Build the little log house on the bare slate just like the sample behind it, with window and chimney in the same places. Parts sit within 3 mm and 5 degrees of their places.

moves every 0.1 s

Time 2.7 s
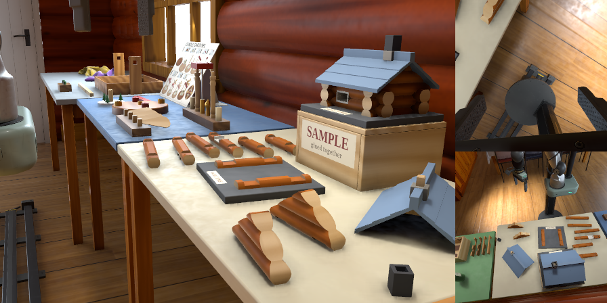C514 R462500412502600494449495414110e371427418

hold
R500502500
R500507500e500507500
R500515500e500516500
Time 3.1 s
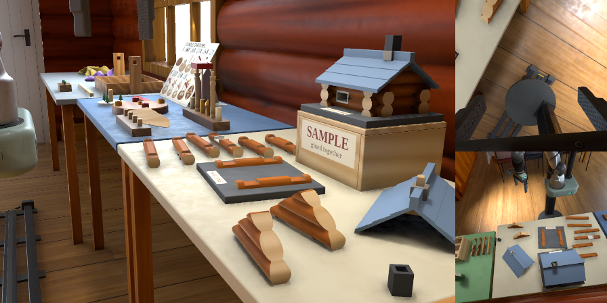C514 R462503412502600494449495414110e371428418

R500521500e500521500
R500525500e500522499
R500525500e501521499
R500522500e500520500
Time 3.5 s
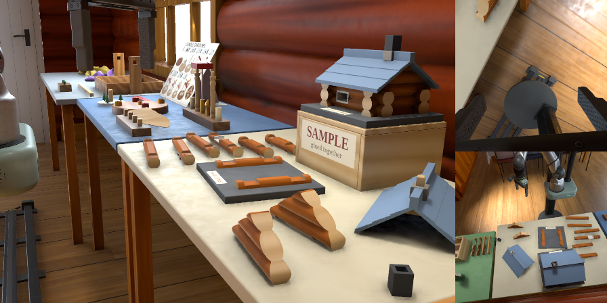C514 R462514412502600494449496414110e372437417

R500520500e500520500
R500519500e500520500
R500520500e500520500
R500519500e500520500
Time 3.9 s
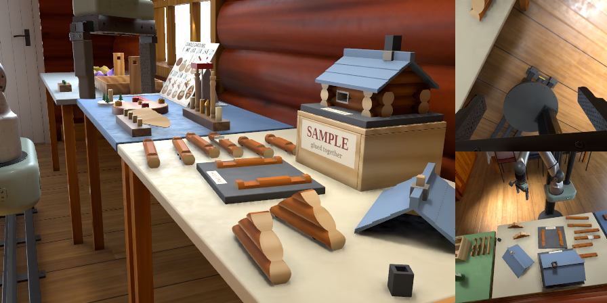C514 R462523412502600494449495414110e372446417

R500519500e500520500
R500519500e500520500
R500518500e500519501
R500513500e499518502
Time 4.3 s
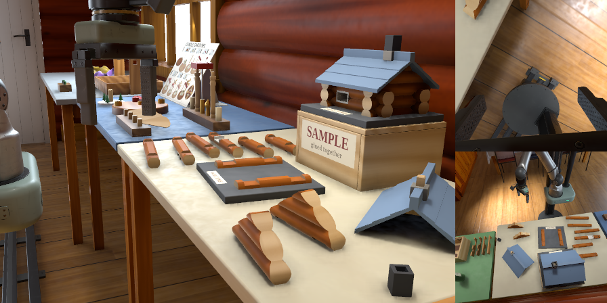C514 R462531412502600494449495414110e372455417

R500506500e499511502
hold
hold
hold
hold
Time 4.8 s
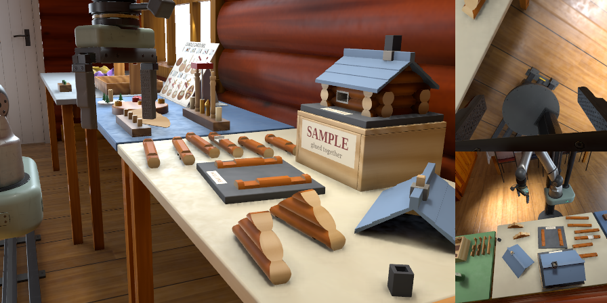C514 R462532412502600494449495414110e371458418

hold
B500504500
B500513500
B500525500
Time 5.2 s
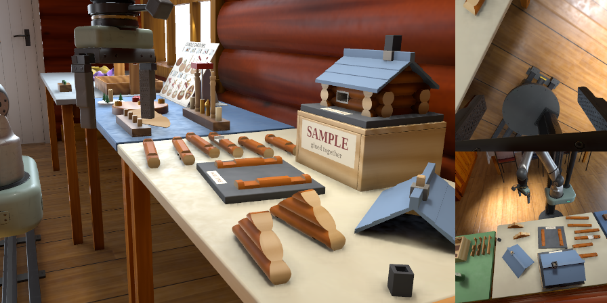C514 R460532415502600494449496414110e370458420

B500536500
B500545500
B500552501
B500558501
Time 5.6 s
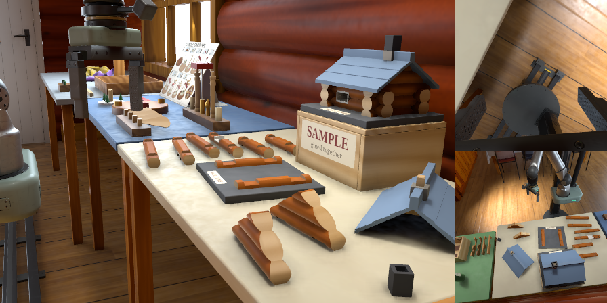C514 R452532435502600494449496414110e363458437

B500562500
B500564500
B500564500
B500562501
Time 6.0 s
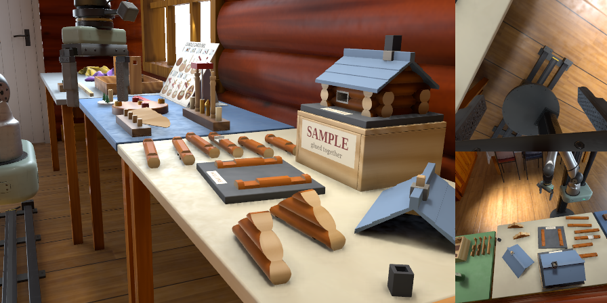C514 R442532458502600494449495414110e352458463

B500559501
B500554500
B500547500
B500538500
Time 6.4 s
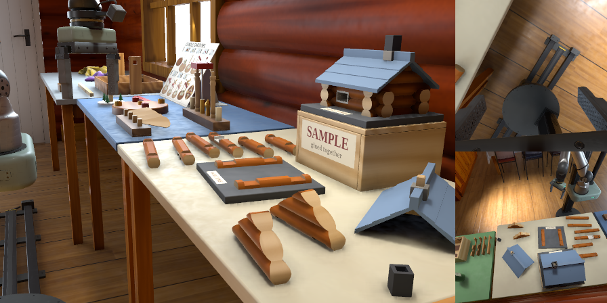C514 R431532482502600493449495414110e342458486

B500528500
B500517500
hold
hold
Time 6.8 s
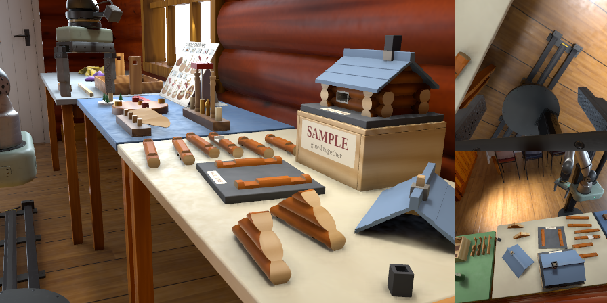C514 R429532488502600493449495414110e338458494

hold
hold
hold
R499497506499501499460
R498492514499502497460
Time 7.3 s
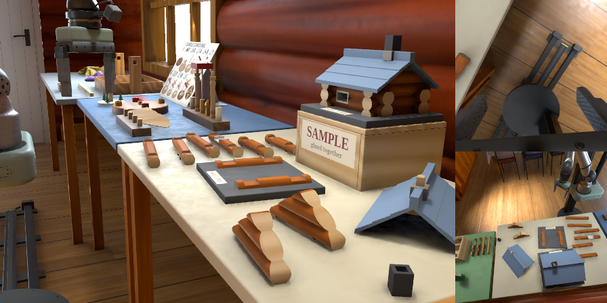C514 R429532488502600493449495414107e338457494

R498485526497505494460
R500481537495508492478
R510483547492510489500
R520488551491513487500
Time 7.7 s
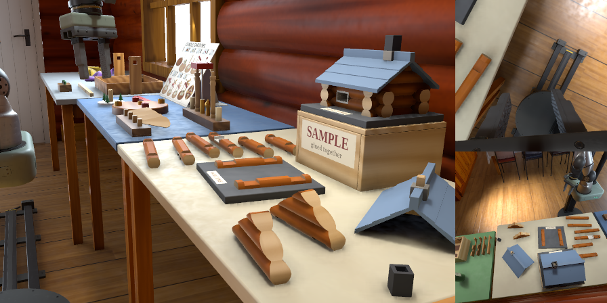C514 R430524504514598484439496421048e333450507

R530495550489514486500
R537501545488514486500
R542506541487515487500
R544509537487515487500
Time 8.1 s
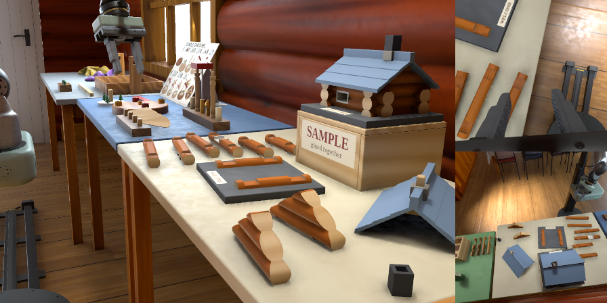C514 R443523522526590465424497435048e346440536

R543509534487513488500
R541510530487512490500
R543512530487513491500e548523582
R546515532486512492500
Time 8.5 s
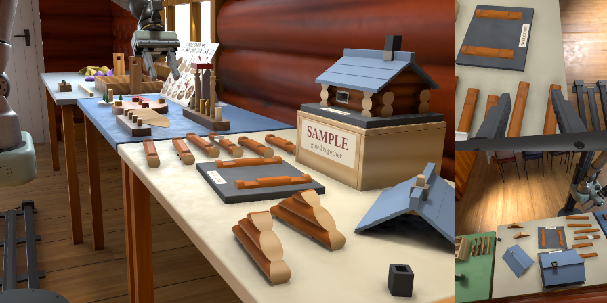C514 R465529539529574439410499456048e366445574

R548518532488510494500
R548521533492507496500
R547525531496504498500
R545528530
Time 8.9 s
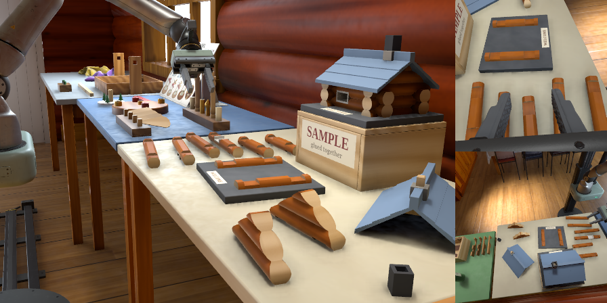C514 R486539553525563427406499467048e388464597

R538529525
R528527518
R516521511
R507516505
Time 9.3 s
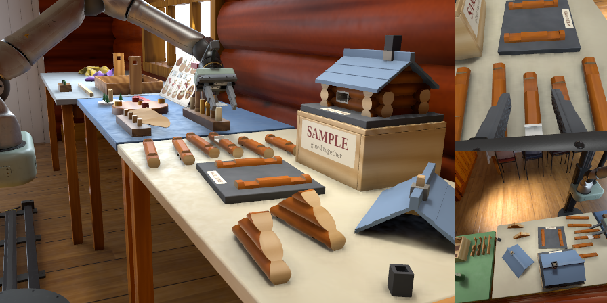C514 R498550561525563427406499467048e401478602

R503508501
hold
hold
hold
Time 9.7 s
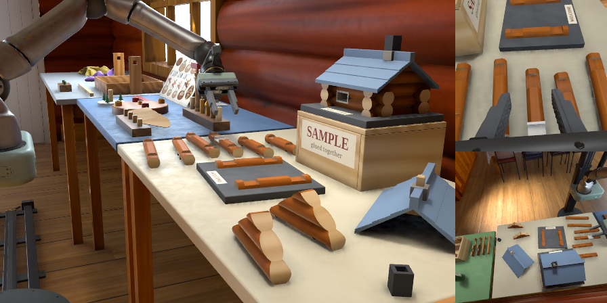C514 R499553562526563427406500467048e402479602

hold
hold
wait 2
R500506499
R499515499e502508506
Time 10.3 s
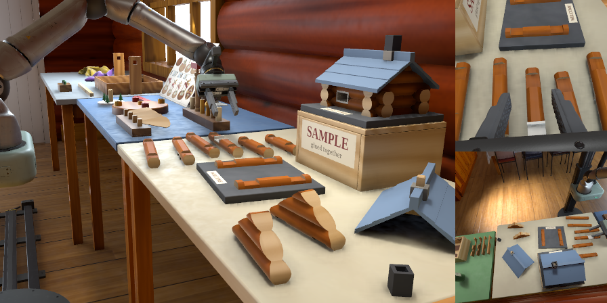C514 R499555562526563427406500467048e402479602

R499529498e504514509
R499538498e507519509
R500538498500499499500
R500532500
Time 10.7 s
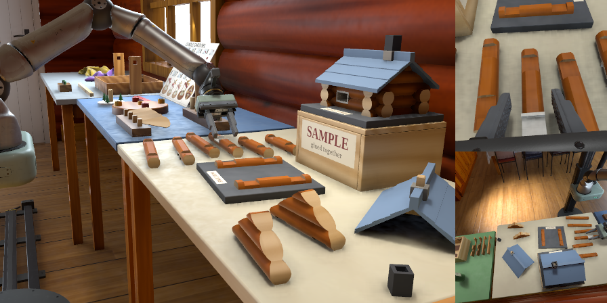C514 R499571561527563427406500466048e405487606

R499522500500500500500
R500514500
R500506500
R500502500500500500460
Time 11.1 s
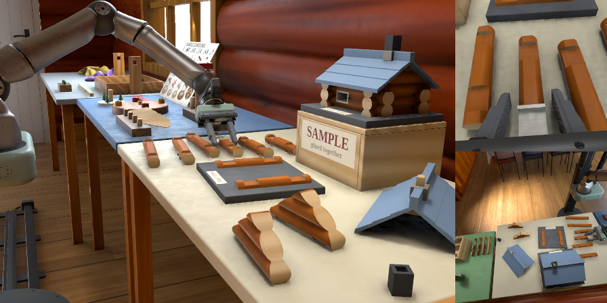C514 R499576561527563427406500466048e407491607

R500500500500500500460
R500500500500500500467
hold
R500499500
R500495500
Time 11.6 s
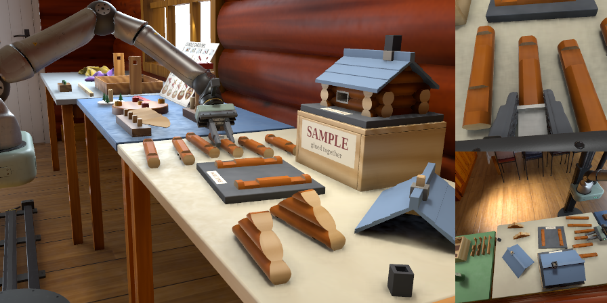C514 R499575561527563427406500466029e406491607

R500488499
R500480493
R502474483
R504475467500501500500
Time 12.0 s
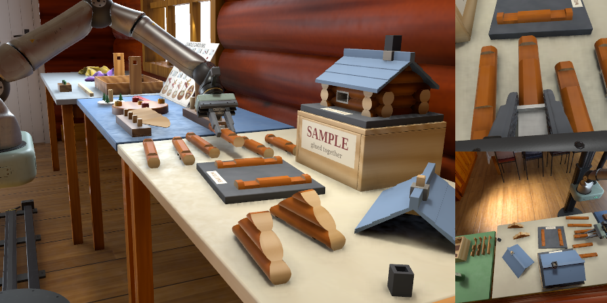C514 R499568557527563427406500466029e405486604

R505480453
R505487445500501500500
R505492443500501500500e512494478
R506495442500501500500e514498477
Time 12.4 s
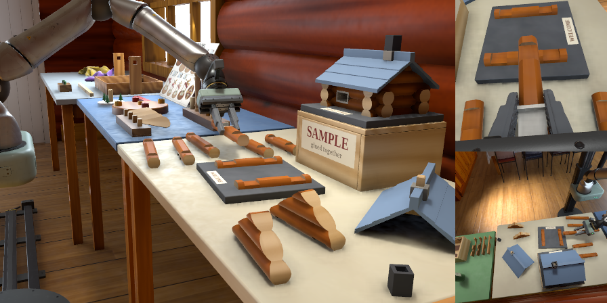C514 R502561531525563427405500468029e409481594

R506497442500502500500e515500475
R506499442
R506501443500501500500
R506503444
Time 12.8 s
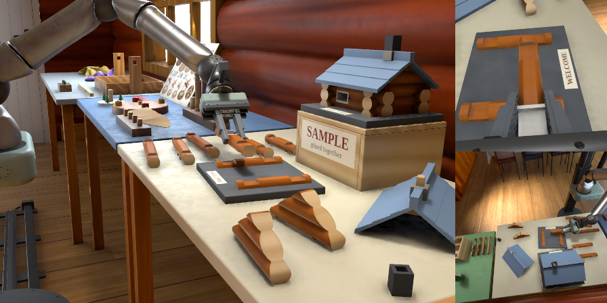C514 R504561505523563426405500470029e416481582

R505504446500501499500
R504506456
R504508468500500500500
R502510480
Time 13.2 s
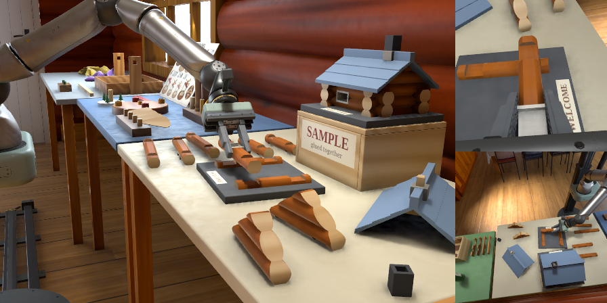C514 R506564489523563426404500471029e422484570

R501509489
R500505497
hold
R500500500
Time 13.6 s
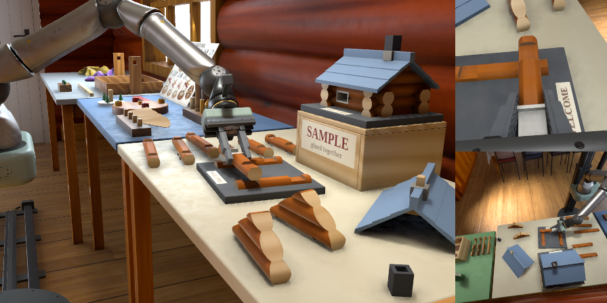C514 R506566486523563426404500471029e424486569

hold
hold
hold
R500504500
R500509500499501500500
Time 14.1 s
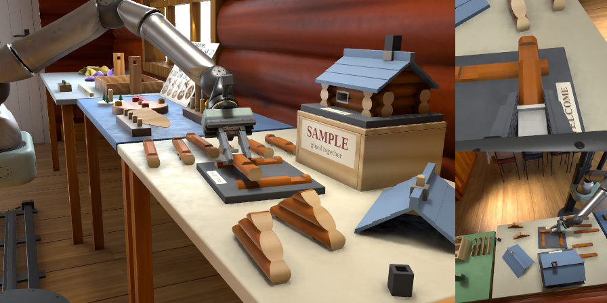C514 R506567486523563426404500471029e424486569

R500510500
R501508501
R500507500
R500505500
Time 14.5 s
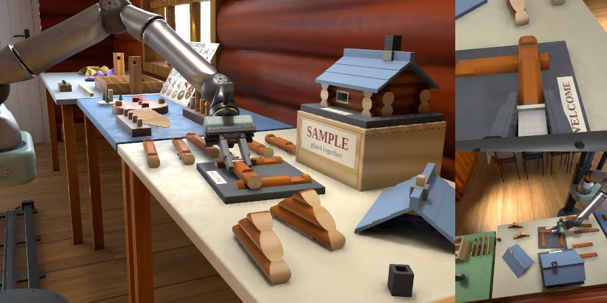C514 R506571486522563425404500472029e426489570

R500502500
R500501501500500500515
hold
R500500500
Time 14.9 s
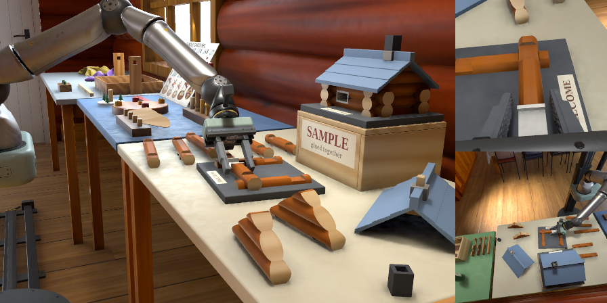C514 R506572486522563425404500472044e426490570

hold
R500499500
R500494500
R499488501
R497482509
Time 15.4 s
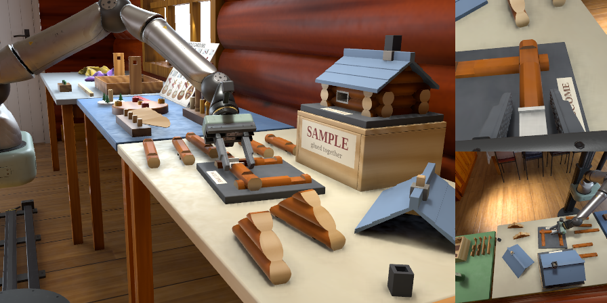C514 R506569486522563425404500472044e425488570

R494478519500499500500
R489479534e481481523
R485485546501499500500e477483532
R484491554501498500500e475485534
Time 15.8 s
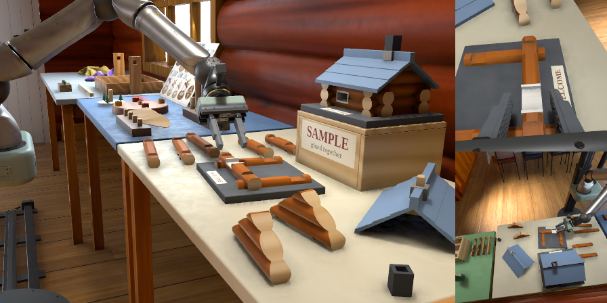C514 R502561500524563426405500470044e417480579

R482494555500498500504e474487532
R482497556e474490530
R482499556500499501500e475492528
R482500556500498501500e475493526
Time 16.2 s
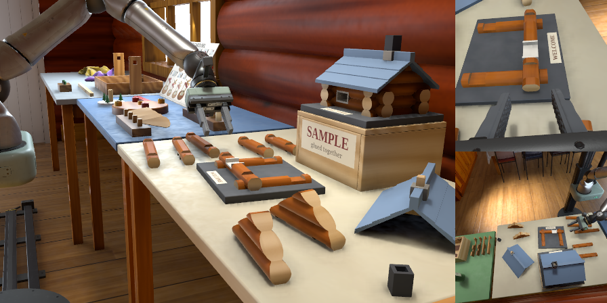C514 R495559522525563427405501468048e405475593

R482501556500498500500e475495524
R483503554e477498522
R484505551501499501500e480500521
R487508543e485502517
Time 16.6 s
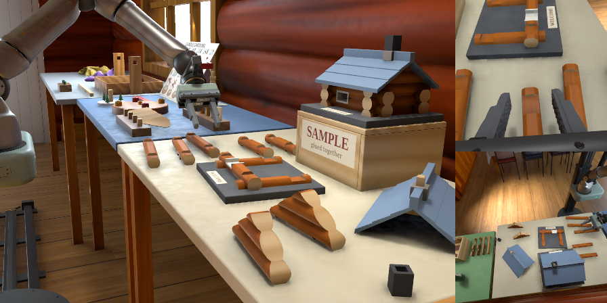C514 R486560549528564428406500465048e395474603

R490509532500499500500
R494510520
R496509511
R499506504
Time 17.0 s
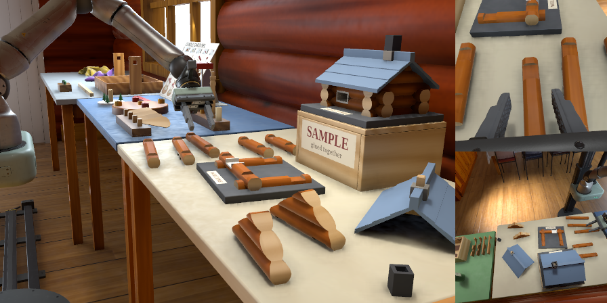C514 R483564559528563428407500464048e392476608

hold
hold
hold
R500506500
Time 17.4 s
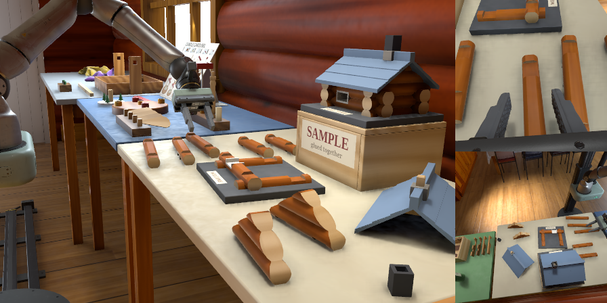C514 R483564560528564428407500464048e392476608

R500513499
R500520499500500501500
R500523499
R501519500
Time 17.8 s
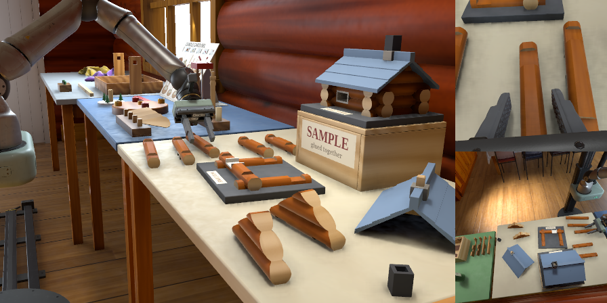C514 R483574559528564428407499464048e395481610

R500512500
R500506500
R500502500501499500460
R500500500501499500460
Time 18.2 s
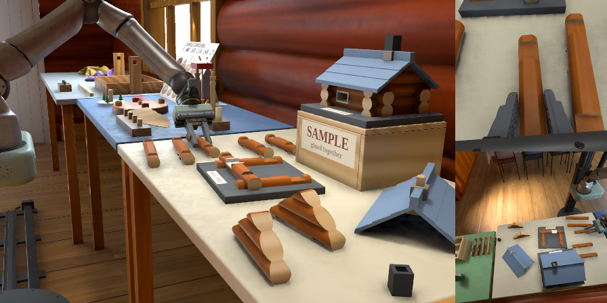C514 R483576559528564429407500463029e396482611

R500500500500500500470
hold
R500499500
R500494500
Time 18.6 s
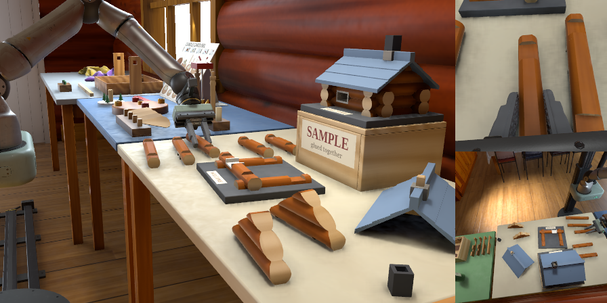C514 R483576559528564429407500463028e396482611

R501487499
R505479492
R512473483500501500500
R522475470
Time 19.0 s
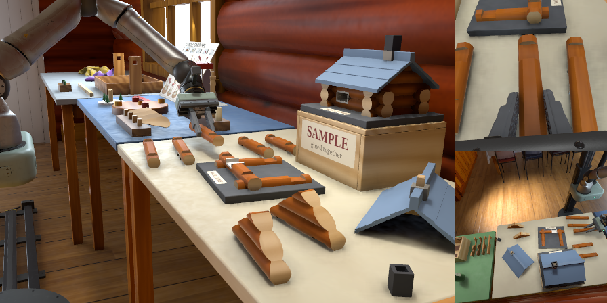C514 R487566554527564428407500464028e396478606

R530482458500502500500e522501478
R534488452
R535492451500501500500
R535496450500502500500
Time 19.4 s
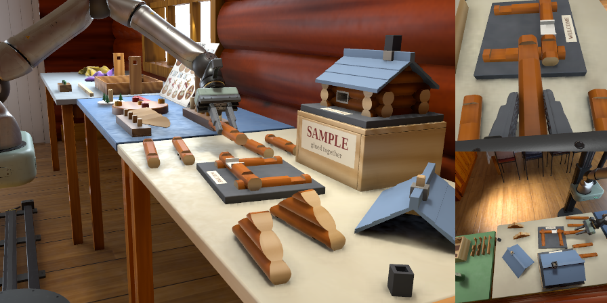C514 R502561533525565428406499467028e408479594

R536498450500502499500
R536499450500501499500
R535501450500501499500
R535503451500502500500
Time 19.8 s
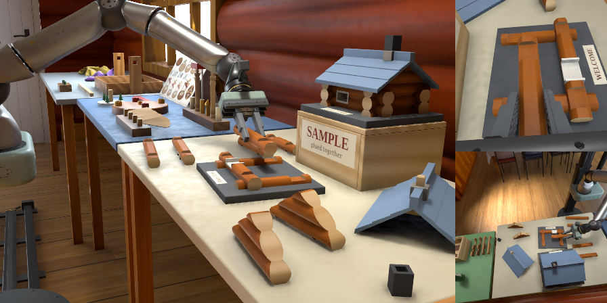C514 R518561510523564427405500470028e422487578

R534505453
R528507461
R522509470499500499500
R514510482
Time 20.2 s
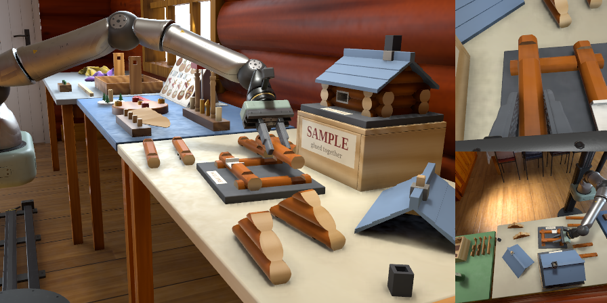C514 R528563495522564426404499471028e432500562

R508510492500500499500
R503504497
R500502499
R500500500
